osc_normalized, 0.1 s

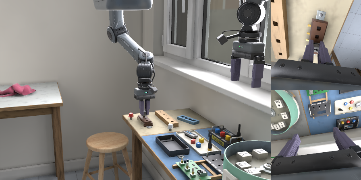R 293 -418 325, 0 0 -100, 0 100 0, 94. L 150 142 56, 0 0 -100, -100 0 0, 17. Base. Camera -331 -1217 534, 29 92 -25, 95 -30 0

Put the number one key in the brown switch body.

[0.000, 0.000, 0.000, 0.000, 0.000, 0.000, -1.00, -0.001, 0.001, -0.015, 0.000, 0.000, 0.000, 0.85, 0.000, 0.000, 0.000]
